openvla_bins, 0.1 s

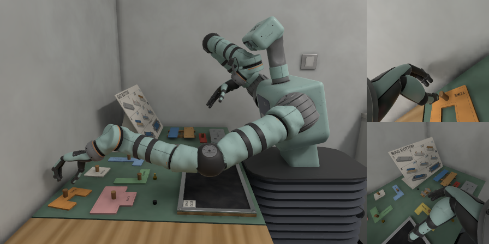R 123 -77 1017, -54 79 -28, -34 10 93, 81, tips 13 -10 103, 18 89 104, 3 90 105. L -358 173 790, -37 91 18, 92 33 23, 27, tips 13 -20 105, 20 -59 105, 5 -59 105. Base. Camera 433, 0 -97 -25

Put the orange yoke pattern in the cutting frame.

128 128 128 128 128 128 255 128 128 128 128 128 128 128 128 128 127 132 129 128 127 128 86 128 128 128 128 128 128 128 128 128 128 128 128
